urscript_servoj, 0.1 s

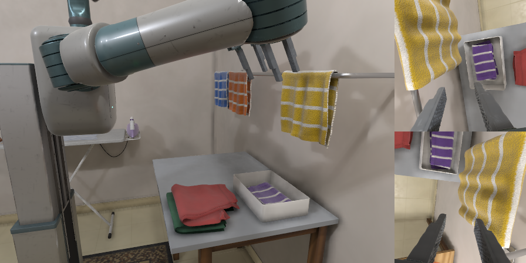R joints 102 37 -73 107 80 -101 -23, 659 -182 1388, 46 0 -89, 89 0 46, 50. L joints 106 16 -79 97 80 -100 -11, 659 8 1389, 46 1 -89, -89 0 -46, 50. Torso joints 892. Base. Camera 214 -854 1392, 23 94 -24, 97 -24 0
servoj([1.7809, 0.6478, -1.2704, 1.8664, 1.4033, -1.7620, -0.4029]) # right
rq_move(155) # right
servoj([1.8544, 0.2808, -1.3769, 1.6935, 1.3949, -1.7397, -0.1858]) # left
rq_move(155) # left
set_torso([0.892])
set_base([0.000, 0.000, 0.0000])

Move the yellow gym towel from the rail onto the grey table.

servoj([1.8879, 0.6114, -1.3135, 1.6458, 1.4996, -1.7758, -0.5569]) # right
servoj([1.9252, 0.2014, -1.3661, 1.4391, 1.4769, -1.7529, -0.3407]) # left
set_torso([0.891])
set_base([0.000, 0.000, -0.0004])
